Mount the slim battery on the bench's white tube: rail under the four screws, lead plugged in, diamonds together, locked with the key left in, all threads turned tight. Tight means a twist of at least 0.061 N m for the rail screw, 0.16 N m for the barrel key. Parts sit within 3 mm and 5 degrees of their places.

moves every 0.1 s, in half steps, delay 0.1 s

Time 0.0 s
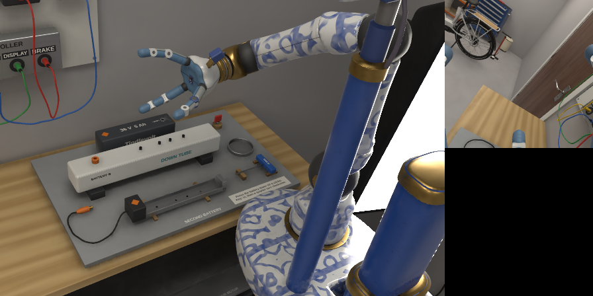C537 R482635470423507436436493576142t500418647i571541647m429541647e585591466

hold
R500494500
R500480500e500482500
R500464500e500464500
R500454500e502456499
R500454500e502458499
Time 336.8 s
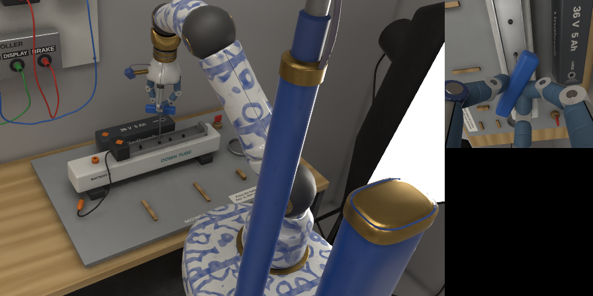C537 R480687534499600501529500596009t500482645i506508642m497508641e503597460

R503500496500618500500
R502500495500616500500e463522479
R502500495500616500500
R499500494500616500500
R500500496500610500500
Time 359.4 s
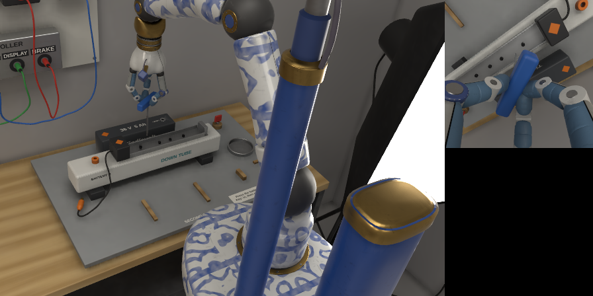C537 R470678528499600498409500542009t500482645i506508642m497508641e523591472

R495498491500388500500
R495500491500388500500
R495500491500386500500
R497498490500386500500
R498498492500388500500
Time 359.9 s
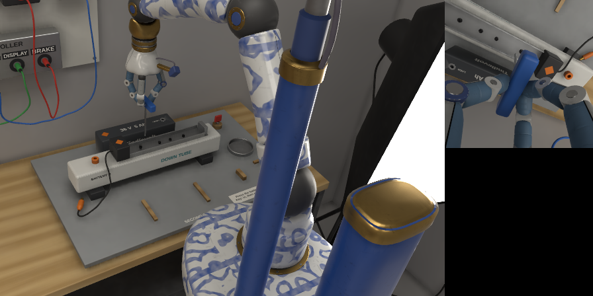C537 R469677526501600498427499431009t500482645i506508642m497508641e526591475

R499498494500388500500
R499500494500388500500
R501500493500388500500
R502498495500388500500
R501498497500394500500
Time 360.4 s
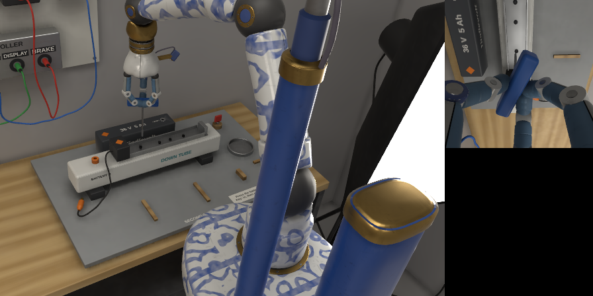C537 R468677524502600500515499401009t500482645i506508642m497508641e529591477

R499500498500434500500
R500500500
hold
R500498500500500500500
hold
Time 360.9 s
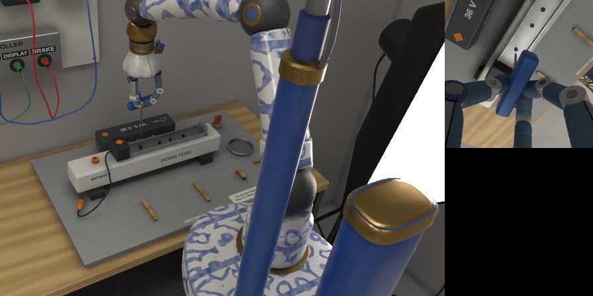C537 R468677524502600501562499421009t500482645i506508642m497508641e531591478

R500502500
R500512500500496500500
R500524500497492499500
R500530500497494499500
R500528500500498500500
R502520499
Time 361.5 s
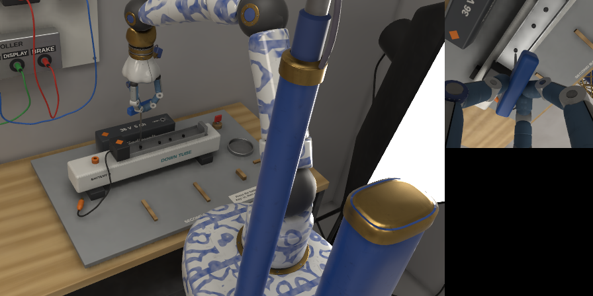C537 R468683524503600500565498424009t500482645i506508642m497508641e530593480

R502512499
R500510500
R500510500500506500500
R497506499500542500500
R496504497500580500500
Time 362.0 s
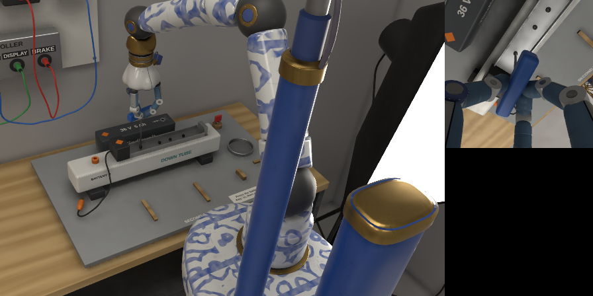C537 R468686523502600500560499420009t500482645i506508642m497508641e529593480

R495504498500598500500
R496504500500602500500
R496502502500602500500
R495500503500594500500
R496500502500558500500
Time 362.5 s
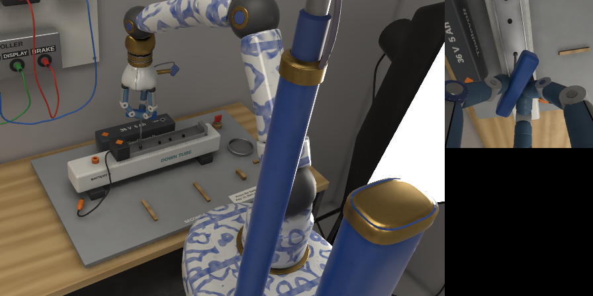C537 R467686523502600498481499402009t500482645i506508642m497508641e526593478

hold
R500500500500502500500
hold
R500500500500506500500
R498500501500546500500
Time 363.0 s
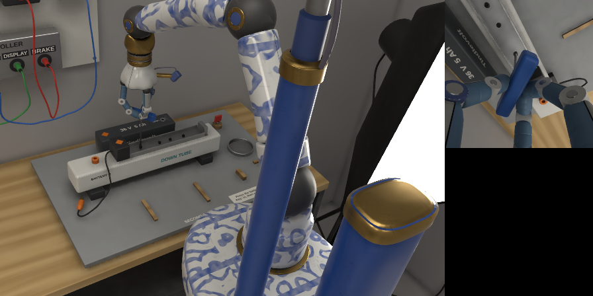C537 R467686524501600498456499410009t500482645i506508642m497508641e524593477

R496500502500588500500
R497500504500606500500
R500500504500608500500
R500500504500610500500
R500500504500610500500
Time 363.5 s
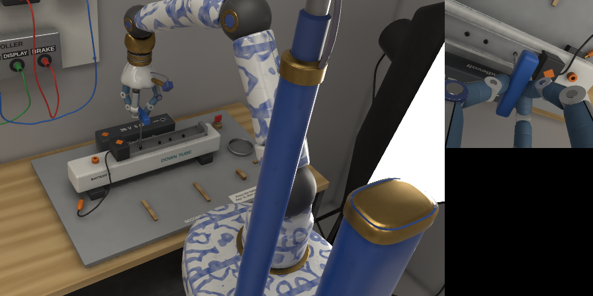C537 R466686524500600497407499465009t500482645i506508642m497508641e522593475

R501500506500610500500
R503500505500610500500
R505500504500610500500
R505500502500608500500
R505500502500608500500e483498477
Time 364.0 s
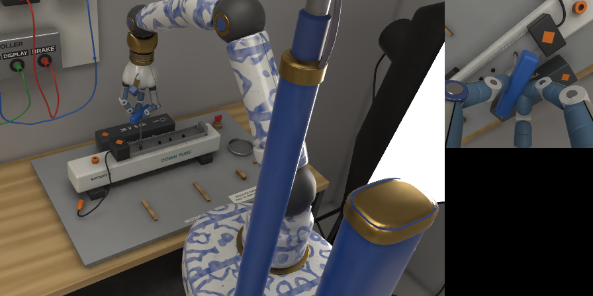C537 R467686526498600498423500564009t500482645i506508642m497508641e519592471

R505500502500610500500
R504500500500610500500
R506500499500608500500
R505500497502608499500
R503500496502610499500
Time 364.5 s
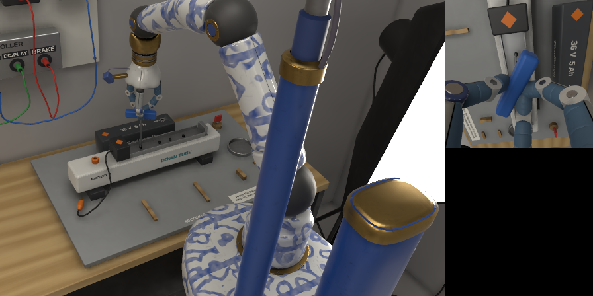C537 R468686526498600501526500597009t500482645i506508642m497508641e514592465

R503500496500610500500
R503500496500608500500
R502500495500610500500
R502500495500602500500
R501498497500562500500
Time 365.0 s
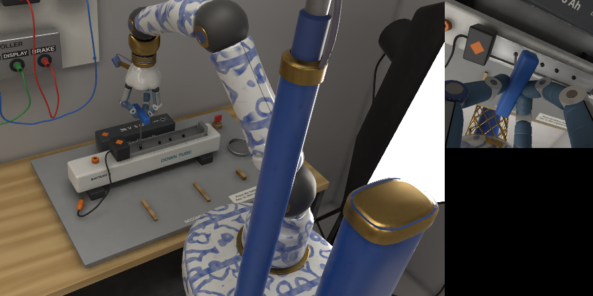C537 R469686525500600502597499526009t500482645i506508642m497508641e509593460

R499494498500522500500
R500492500
R500488500500492500500
R501490502500450500500
R500494504500406500500
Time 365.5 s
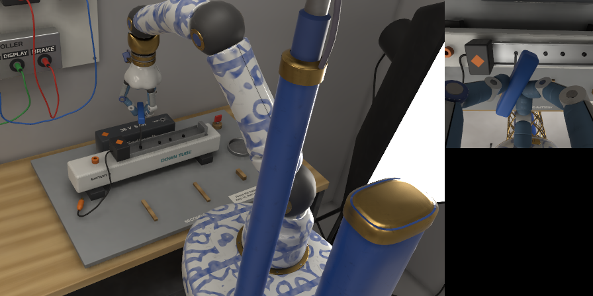C537 R469685524501600501600499510009t500482645i506508642m497508641e509593460

R499494507500386500500
R498492505500382500500
R495494503500384500500
R495494503498384501500
R496494502498384501500
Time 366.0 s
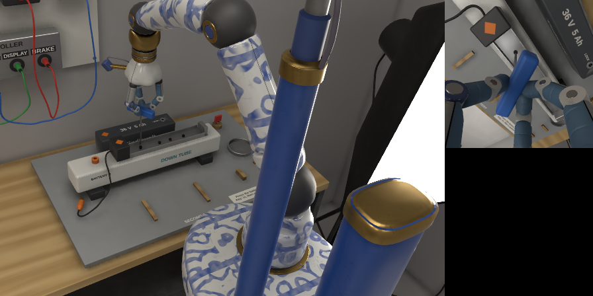C537 R468683526499600501534499594009t500482645i506508642m497508641e515591465

R496494502498382501500
R496494500500382500500
R495494498500384500500
R496494497500384500500
R496494497498382501500
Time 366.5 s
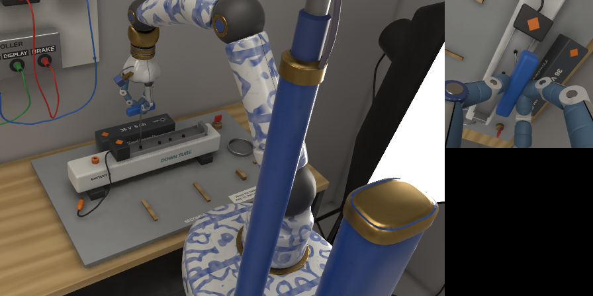C537 R467682526498600499430500571009t500482645i506508642m497508641e519591470

R495494496498382501500
R497494495500384500500
R499494494500384500500
R502494495500382500500
R503494496500382500500e509498504
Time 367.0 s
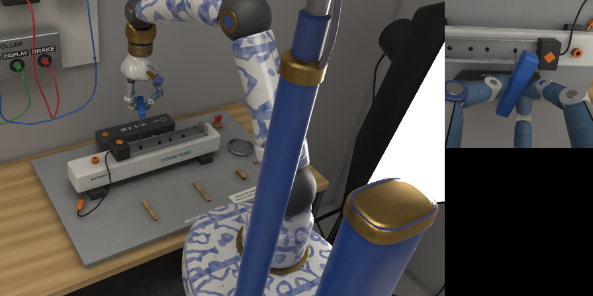C537 R466680524500600497402499479009t500482645i506508642m497508641e522592473

R502494495500384500500
R503494494500384500500
R505494497500384500500
R506492499500384500500
R506494499500382500500
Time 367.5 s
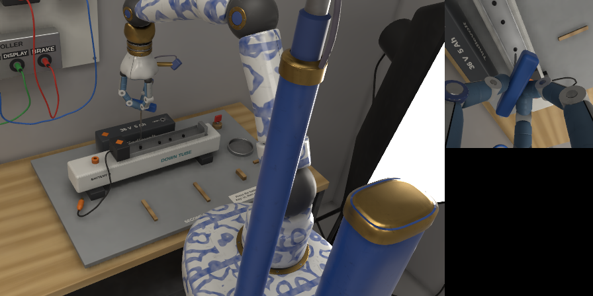C537 R467679523502600498476499403009t500482645i506508642m497508641e525591475

R506494499500382500500
R505494502500392500500
R504496503500432500500
hold
hold
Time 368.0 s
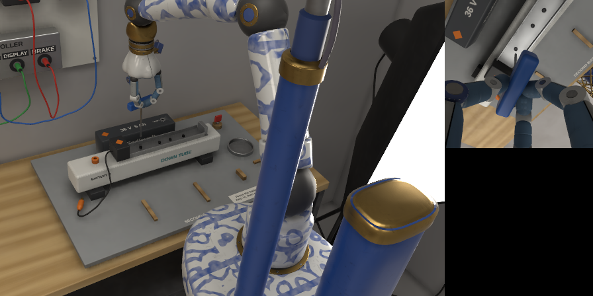C537 R468677524502600501566499425009t500482645i506508642m497508641e530591477

hold
R498512501497506499500
R498524501497510499500
R498530501
R499528498
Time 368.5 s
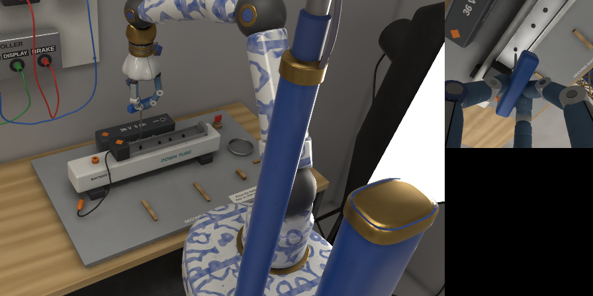C537 R468680524503600499564498424009t500482645i506508642m497508641e529592478

R502520499
R500512500
R500510500
R500510500
R500506500
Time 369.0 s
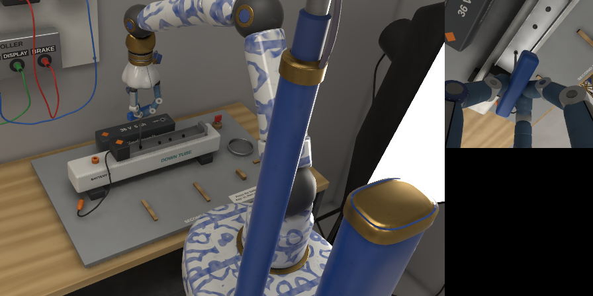C537 R468685524503600499564498423009t500482645i506508642m497508641e528593480

hold
hold
R498500501500550500500
R497500499500600500500
R496500500500616500500
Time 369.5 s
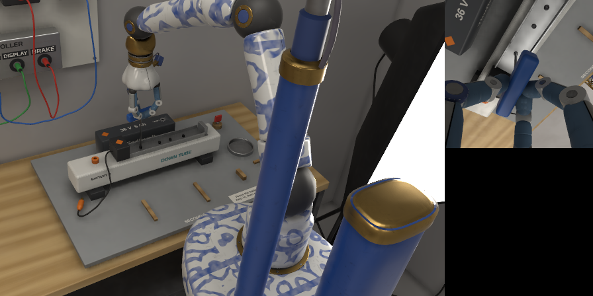C537 R468686524503600499542498409009t500482645i506508642m497508641e526593479

R496500500500616500500
R496500502500618500500
R496500502500618500500
R497500504500616500500
R497500504500616500500
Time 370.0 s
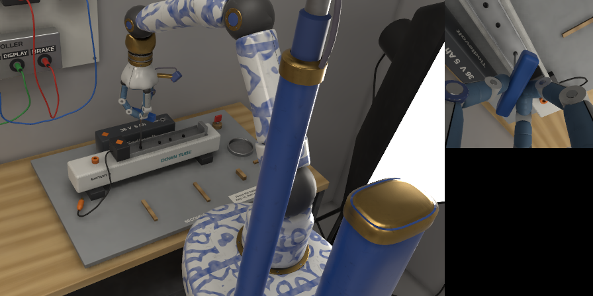C537 R467686524500600497446498416009t500482645i506508642m497508641e523593476

R499500503500618500500
R500500504498618501500
R500500504498616501500
R502500504500616500500
R504500503500616500500e483498477
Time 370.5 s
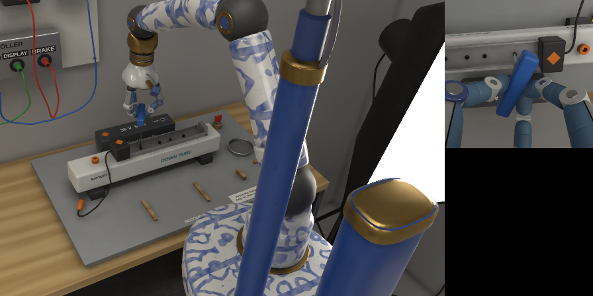C537 R466686525498600498403498523009t500482645i506508642m497508641e519592471

R504500503500616500500
R504500503500618500500
R503500501500618500500
R504500500500616500500
R504500500500616500500
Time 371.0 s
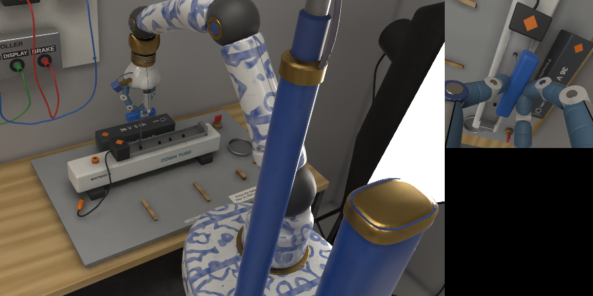C537 R467686526498600501478499598009t500482645i506508642m497508641e515592466

R504500498500618500500
R504500495500618500500
R503500496500618500500
R503500496500618500500
R500500496500616500500
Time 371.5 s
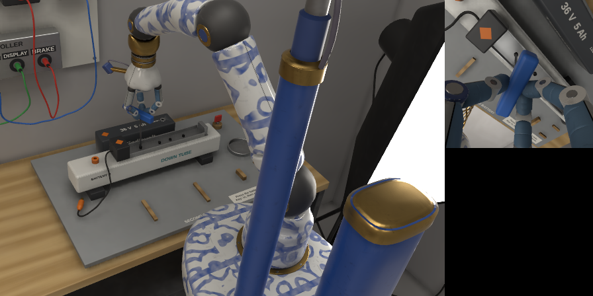C537 R468686525500600502571499570009t500482645i506508642m497508641e511592462

R500500496500608500500
R501498497500568500500
R500494500500524500500
R500492500
R500488500500490500500
